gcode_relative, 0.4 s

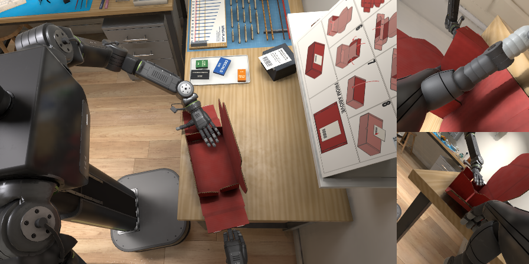R 423 -289 823, 1 26 -97, 2 97 26, 58, tips 13 6 105, 17 76 105, 4 78 105, -10 78 103, -23 78 91. L 421 130 796, 28 -35 -89, -17 90 -41, 81, tips 102 -1 26, 21 -122 79, 4 -126 89, -15 -122 82, -34 -104 70. Base. Camera 409 -300 1723, -2 44 -90, 98 -16 -10

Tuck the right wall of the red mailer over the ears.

T1 G91 G1 X-1.2 Y25.7 Z1.8 A0.8 B0.0 C-0.1 S61.8
T1 M100 (middle) 0.4 -1.0 0.1
T2 M100 (index) -0.7 -1.3 -1.0
